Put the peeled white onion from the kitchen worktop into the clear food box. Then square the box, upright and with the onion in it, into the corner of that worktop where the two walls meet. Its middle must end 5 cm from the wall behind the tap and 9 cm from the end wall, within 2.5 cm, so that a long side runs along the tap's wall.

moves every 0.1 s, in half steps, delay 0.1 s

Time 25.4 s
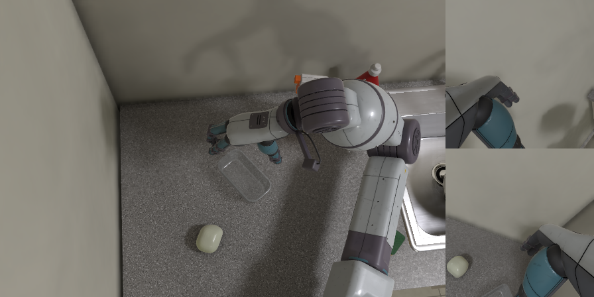C567 R520715337499600500402499519119t521486652i530630654m506630655e619745358 L491650155499600500598501481119t521514652i530370654m506370654e562655062

hold
R500496500 L500496500
R502488500e486500506 L502488500e504490500
R502478500e480496508 L504478500e508478500
R502468500e480484508 L504468500e510466500
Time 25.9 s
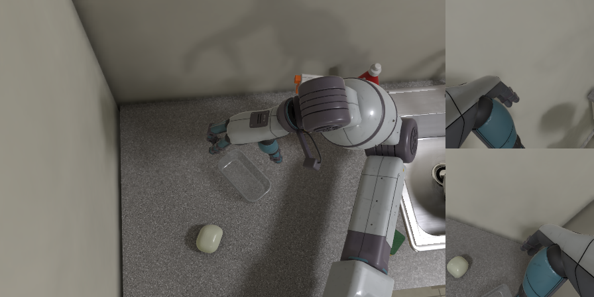C567 R521712337499600500402499519119t521486652i530630654m506630655e616744359 L491647155499600500598501481119t521514652i530370654m506370654e563652062

R502460500500500500500e480474508 L502460498e510460502
R500452498e476468508 L500452498e510456506
R498450498e476464508 L500452500e508456506
R498454500e484464506 L500456502500500502500e508458504
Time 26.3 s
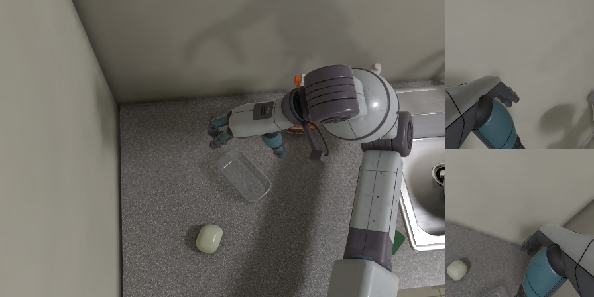C567 R521702337499600500402499519119t521486652i530630654m506630655e611738361 L492638154499600500598501481119t521514652i530370654m506370654e565643063

R500460502e490466504 L500458500e508460502
R502460500e494466502 L502458500e506460502
R500460500e496464502 L502460500e506460502
R500462500e496466502 L500464500e506460500
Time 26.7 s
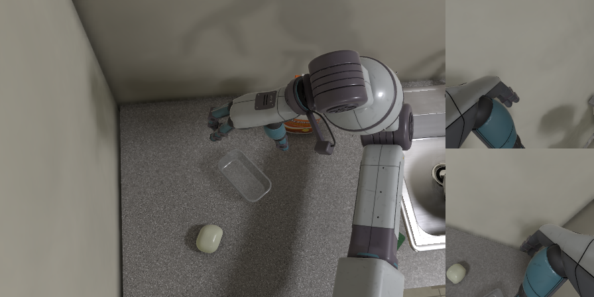C567 R521693337499600500402499519119t521486652i530630654m506630655e609730361 L492628155498600500598502481119t521514652i530370654m506370654e566634064

R500460500e496464502 L500462500e508458500
R500456498502500502500e496460502 L500456500e508456502
R500454500e496460502 L502454500e506456504
R500458500e496462502 L502458500e506458502
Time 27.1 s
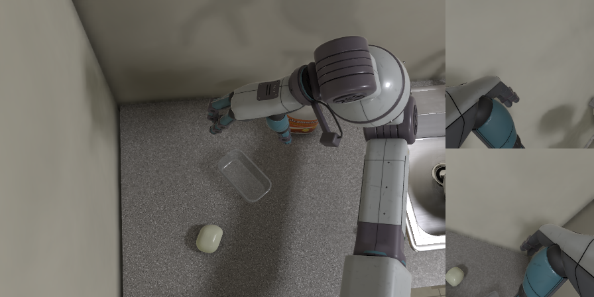C567 R521685337498600501402498519119t521486652i530630654m506630655e609723362 L492620155498600500598502481119t521514652i530370654m506370654e568627064

R500458500e498460500 L500458500e508458502
R500460500e500462500 L500460500e508458500
R500460500e500462500 L500460500e508458500
R502460500e500462500 L500460500e508458500
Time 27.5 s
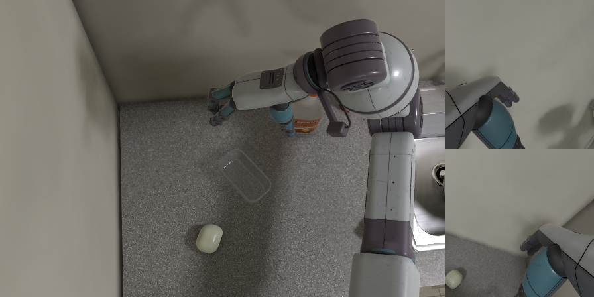C567 R521676337498600501402498519119t521486652i530630654m506630655e608715362 L492611155498600500598502481119t521514652i530370654m506370654e569618065

R502460500e502462500 L502460500e510456500
R500458500e502458500 L502458500e512454500
R500460500e502458500 L500460500e510454500
R500460500e502460500 L498460500e510454500
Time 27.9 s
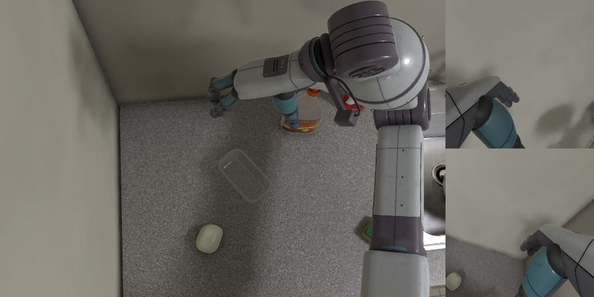C567 R521666337498600501402498519119t521486652i530630654m506630655e608704362 L492601154498600500598502481119t521514652i530370654m506370654e571606065

R498462500e504460500 L498464500e508454498
R496470500e506464498 L496470500e510454496
R496482500e508474498 L494482500e508460496
R496494500498500498500e502488498 L492492502500500498500e500476498
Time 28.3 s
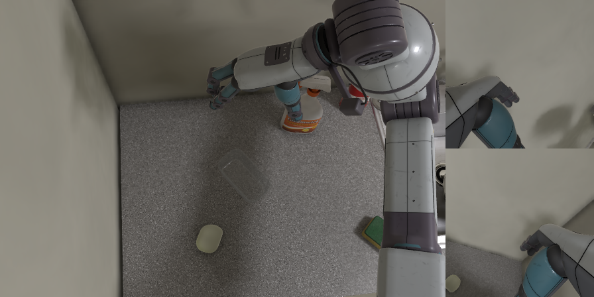C567 R521660337498600501402498519119t521486652i530630654m506630655e609697362 L492595155498600500598502481119t521514652i530370654m506370654e573598065

Re496498500 L492500502
R498502502500500500500
hold
hold
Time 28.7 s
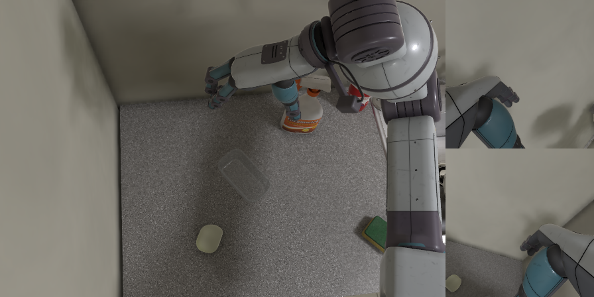C567 R520661337500600500402500519119t521486652i530630654m506630655e609696362 L490596155500600500598500481119t521514652i530370654m506370654e572595065

hold
R492510482500494500500t500503501i500497501m500497500
R480530464500488498500t500506501i500493501m500493500
R468554448498480496500t500510501i500490501m500490500 L498500500
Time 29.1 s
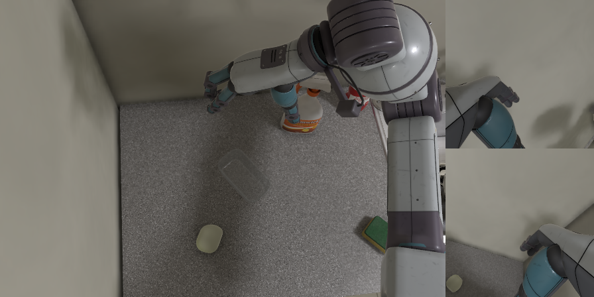C567 R519662335500600500401500516119t521488652i530628654m506628654e609696362 L491595155499600500598501481119t521514652i530370654m506370654e573595065

R464570440498474496500t500510500i500490500m500489500
R466582442498468496500t500507500i500491500m500490500
R470588446496464496500t500508501i500496500m500497500
R474590454496462496500t500502500i500501500m500499500
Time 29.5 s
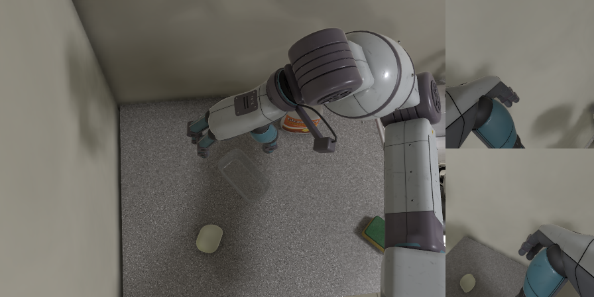C567 R511680321504600500400504492093t522501653i530614655m506615654e610702361 L490595155499600500598501481119t521514652i530370654m506370654e573595065

R476590460496462494500t500502500i500499500m500498500
R478590464496464494500t500508500i500494500m500496500e514524496
R480590466496464496500t499500500i500501500m500499500
R484590470496462496500t500501500i500501500m500499500
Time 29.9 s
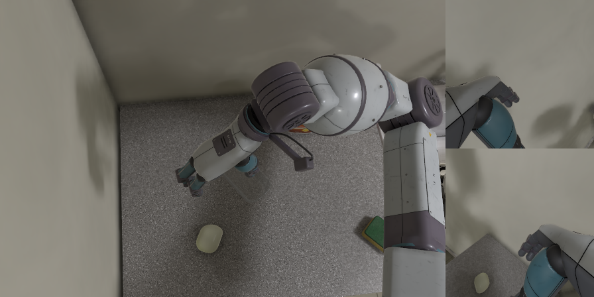C567 R506700313509600500407508465085t521506654i530612655m506613654e612707360 L490595155500600500598501481119t521514652i530370654m506370654e572596065

R484586472496462496500t500497500
R486590474498464494500
R486590476498464494500i500499500
R486592478496464496500
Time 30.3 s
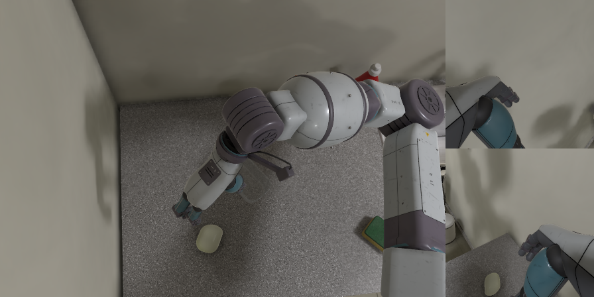C567 R504717308513599502418511444089t521504654i530613655m506613654e612708360 L491595155499600500598501481119t521514652i530370654m506370654e572595065

R486596478496464496500e496478504
R488602478498464496500
R488604478498464496500
R488606480498466496500
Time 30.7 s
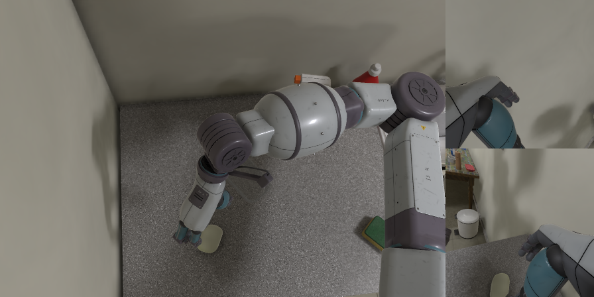C567 R500741303516599504440514421089t521503654i530613655m506613654e608700361 L491595155499600500598501481119t521514652i530370654m506370654e572595065

R488602482498470496500
R492582486498480498500
R494558490498488498500
R498530496500494500500
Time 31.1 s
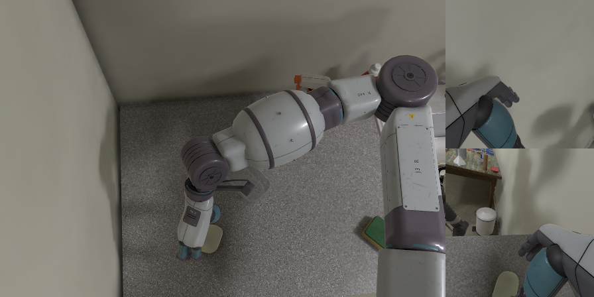C567 R498759300519598506454514412089t521503654i530613655m506613654e600689363 L490595155499600500598501481119t521514652i530370654m506370654e572595065

hold
R502498500
hold
R500500500
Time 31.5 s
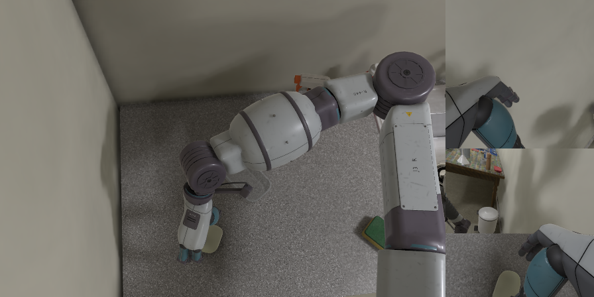C567 R498760300518598507455514412089t521503654i530613655m506613654e599688363 L491595155499600500598501481119t521514652i530370654m506370654e572595065

hold
R500510500500498500500
R500526502500496500500
R502544504500496500500
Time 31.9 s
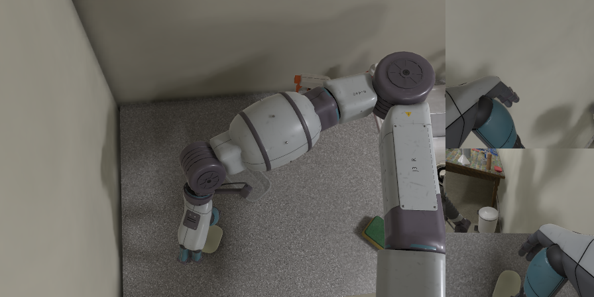C567 R498763300518598507456514411089t521503654i530613655m506613654e598687363 L491595155499600500598501481119t521514652i530370654m506370654e572595065

R506558506500496500500
R510558504
R510546504500498502500
R508534502
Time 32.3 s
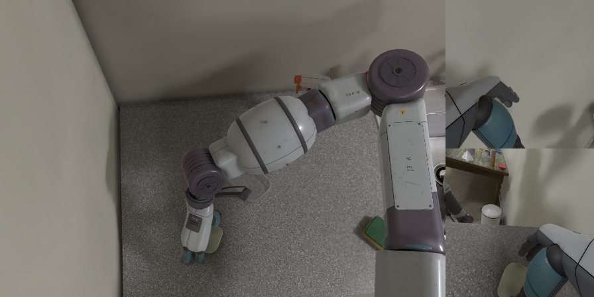C567 R500774301518598507458514410089t521503654i530613655m506613654e597686363 L490595155499600500598501481119t521514652i530370654m506370654e572595065

R506530502
R504522502500500500500
hold
R500502500
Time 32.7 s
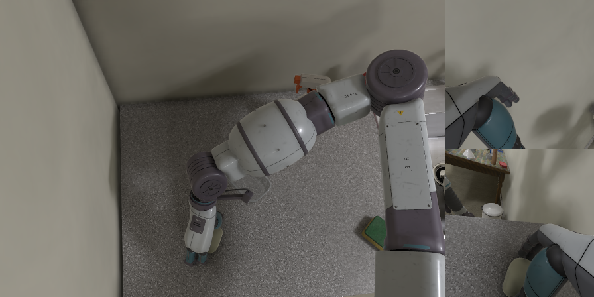C567 R501779301518598507458514410089t521503654i530613655m506613654e596687363 L491595155499600500598501481119t521514652i530370654m506370654e572595065

hold
hold
Rt500501500i500498500m500497500
Rt500503500i500497500m500495500
Ri500497500m500495500
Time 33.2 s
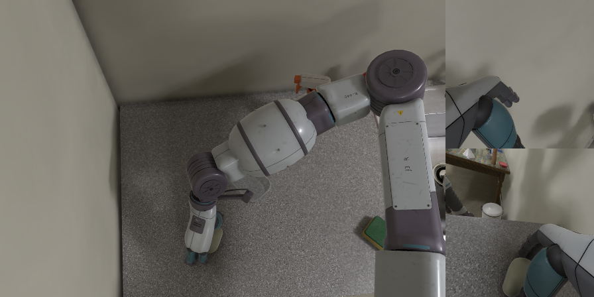C567 R501779301518598507458514410087t521504654i530612655m506611654e597687363 L491595155499600500598501481119t521514652i530370654m506370654e572595065

Rt500503500i500497500m500495500
Rt500503500i500497500m500495500
Rt500503500i500497500m500495500
Rt500503500i500496500m499500500
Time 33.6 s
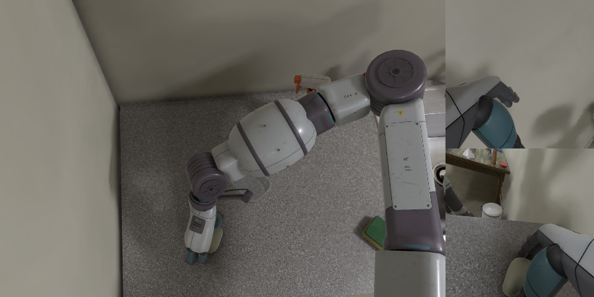C567 R501779301518598507458514410078t521508654i530608655m506605655e597687363 L491595155499600500598501481119t521514652i530370654m506370654e572595065

Rt500503500m500501500
Rt500503500i500496500
Rt500498500i500496500
Ri500496500
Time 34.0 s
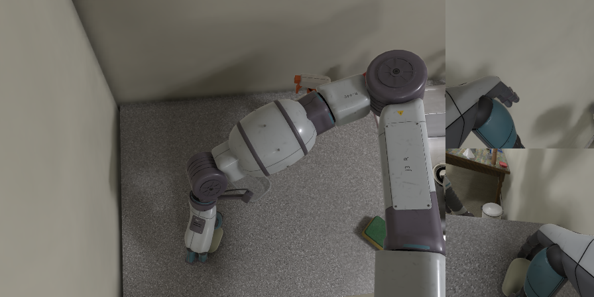C567 R501779301518598507458514410074t522510654i530603655m506605655e597687363 L491595155499600500598501481119t521514652i530370654m506370654e572595065

Ri500496500
Rt500500499i500500499
Rt500507500i500497500m500498500
Rt501514499i500493499m500495499
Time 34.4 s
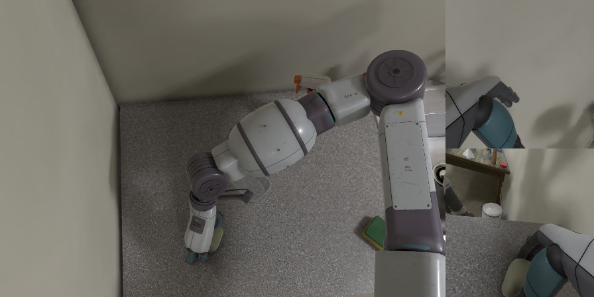C567 R501779301518598507458514410073t521509653i530600654m506605655e597687363 L491595155499600500598501481119t521514652i530370654m506370654e572595065

Rt501518499i500490499m500493499
Ri500490499
Rt500517499i500488499m500491499
hold
hold
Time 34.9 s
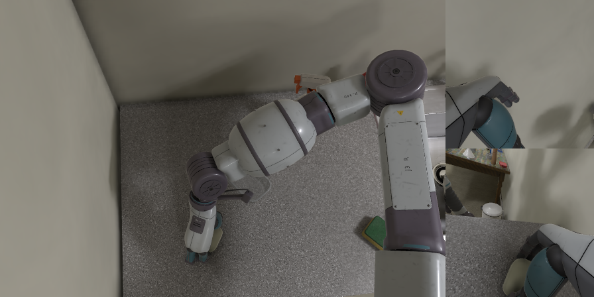C567 R501779301518598507458514410067t522512653i530597654m505602654e597687363 L491595155499600500598501481119t521514652i530370654m506370654e572595065

hold
R500478502
R502458504500504500500
R502448506500516500500t501518498i499490499m501491499e548548494
R504448506500530500500t501514498i499491499m500491499e558564490
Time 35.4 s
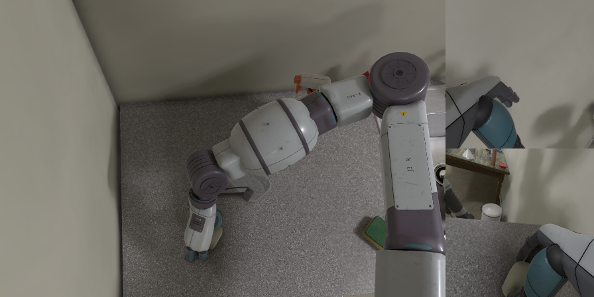C567 R501773302518598507456514411047t522525653i530589654m506597654e603693363 L490595155499600500598501481119t521514652i530370654m506370654e572595065

R504452506500536500500t500508499i500493499m500492500e558570486
R506460508500536498500t500508499i500493499m500493500
R504468508500530500500t499493502i500504502m500502501
Rt499495502i500502502m500500501
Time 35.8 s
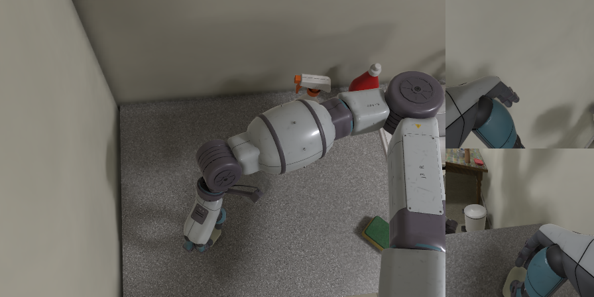C567 R502764303519598502435514425027t522536651i530580653m506587653e614707360 L491595155499600500598501481119t521514652i530370654m506370654e573595065

Rt499499502i500500502m500497501
R500500500500500500500i500495500m500496500
Rt500505500i500494500m500495500
Rt500505500i500494500m500495500
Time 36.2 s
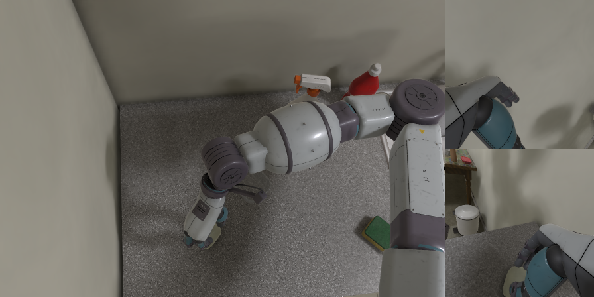C567 R502763304519598501432514428030t521532653i530581655m506586654e614708359 L491595155499600500598501481119t521514652i530370654m506370654e573595065

Rt500505500i500494500
Rt500504500i500494500m500495500
Rt500505500i500494500m500495500
Rt500505500i500494500m500495500
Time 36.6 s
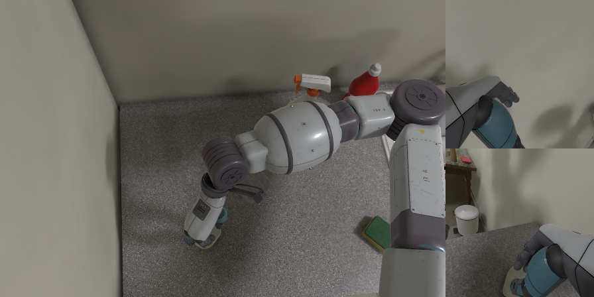C567 R502763304518598501432513428018t522538653i530574655m506580654e614708359 L491595155499600500598501481119t521514652i530370654m506370654e573595065

Rt500505500i500493500m500495500
Rt500505500i500494500m500495500
Rt500505500i500496499m500495500
Rt500505500m500495500
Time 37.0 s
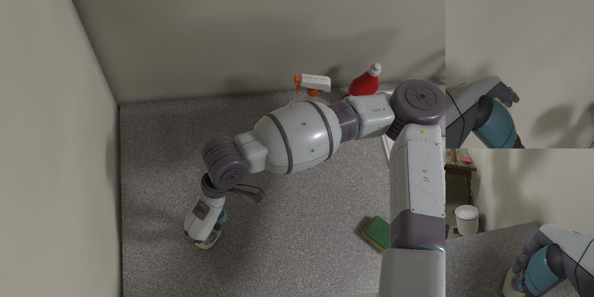C567 R502763304519598501432513428004t522545653i530565655m506573655e614708359 L491595155499600500598501481119t521514652i530370654m506370654e573595065

R496500500500496500500t500498500i500508500m500500499
R484500498500484500500t500494500i500512501m500505500
R474500498500472500500t500490499i500513500m500509500
R470500498500466498500t500489500i500511500m500511501
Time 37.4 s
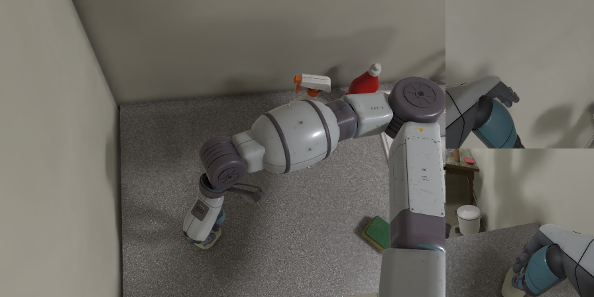C567 R500762303518598502438513423010t522543653i530573655m506574654e608699362 L491595155499600500598501481119t521514652i530370654m506370654e573595065

R474500498500470498500t500488500i500511500m500511500
R484500498500484500500t500488500i500511500m500511500
Rt500489500i500511500m500511500
Rt500489500i500511500m500511500
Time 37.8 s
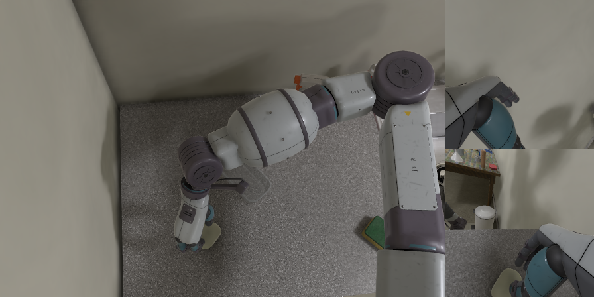C567 R496762303519598506452514413035t522531653i530586655m506586654e599687363 L490595155499600500598501481119t521514652i530370654m506370654e573595065

Rt500489500i500511500m500511500
Rt500488500i500511500m500510500
Rt500488500i500511500m500510500
Rt500489500i500511500m500511500
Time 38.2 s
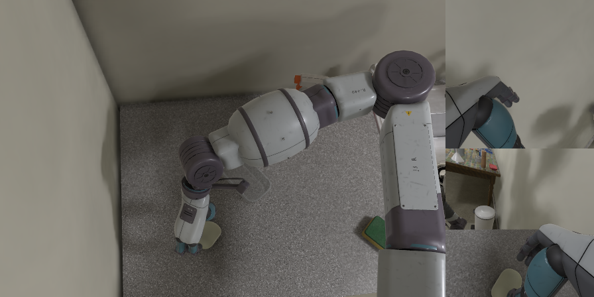C567 R496762303518598506452514413066t521515653i530602655m506602655e599687363 L491595155499600500598501481119t521514652i530370654m506370654e573595065

Rt500490500i500509500m500510500
hold
R504504502498504502500
R504510504496510504500
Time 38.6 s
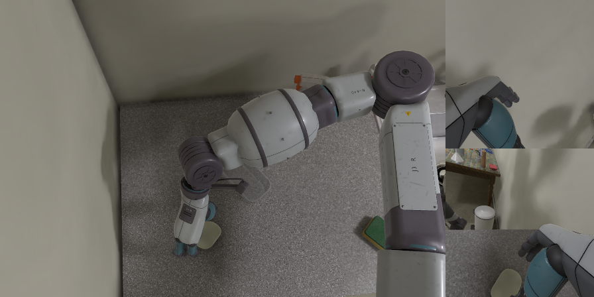C567 R496762303518598506452514413088t521504653i530612655m506612655e599687363 L491595155499600500598501481119t521514652i530370654m506370654e573595065

R504512506494514504500
R502510506492514504500
R504510506494516504500
R504510506494516504500
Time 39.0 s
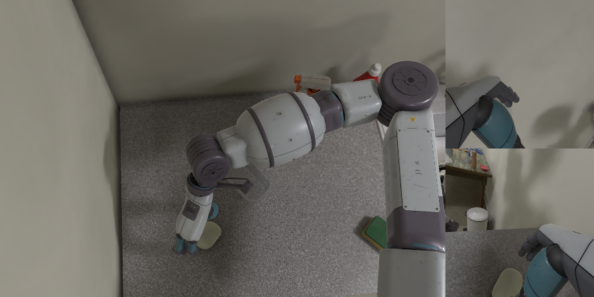C567 R496765304516599500444509418089t521503653i530612655m506613655e605696362 L491595155499600500598501481119t521514652i530370654m506370654e573595065

R504510504494514504500
R502508504496510504500
hold
R500502500
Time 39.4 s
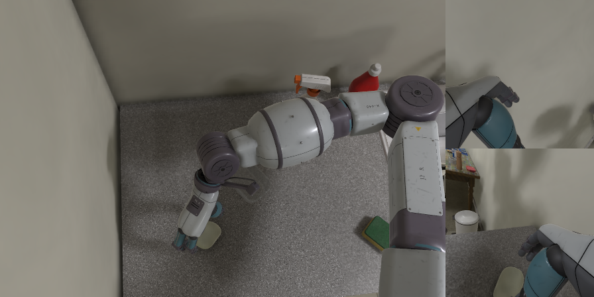C567 R497767305512599494435503424089t521503653i530612655m506613655e613707360 L491595155499600500598501481119t521514652i530370654m506370654e573595065

hold
hold
R504520498
R508538498500498500500
